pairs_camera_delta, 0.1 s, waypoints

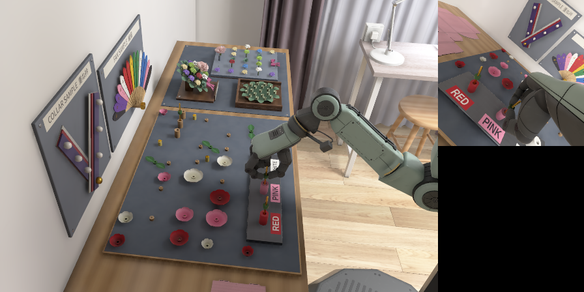R 124 87 1067, -7 79 62, -100 -2 -9, 2, tips 22 40 128, 24 68 131, 8 54 76, -13 52 68. Base. Camera 809, 4 -78 -63

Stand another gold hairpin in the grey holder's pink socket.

position x=+0 y=+0 z=+0 grip=-2 thumb thumb_x=+0 thumb_y=+2 thumb_z=-1 index index_x=+0 index_y=-1 index_z=-1 middle middle_x=+0 middle_y=+0 middle_z=+0 ring ring_x=+0 ring_y=+0 ring_z=+0 | base forward=+0 left=+0 turn_left=+0.0
